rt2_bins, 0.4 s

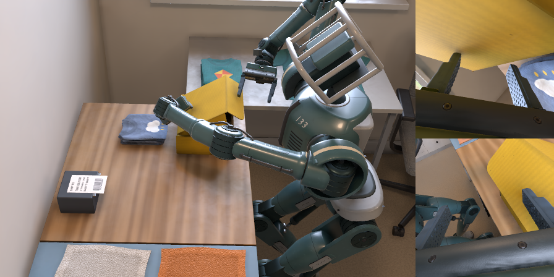R 222 -259 178, 27 85 -45, 95 -31 -1, 100. L 482 -249 109, -24 -73 -64, 79 23 -57, 65. Base. Camera 432 1168 1220, -3 -75 -66, -100 1 3

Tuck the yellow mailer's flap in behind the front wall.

0 137 128 112 127 128 128 24 128 128 128 128 128 128 105 128 128 128
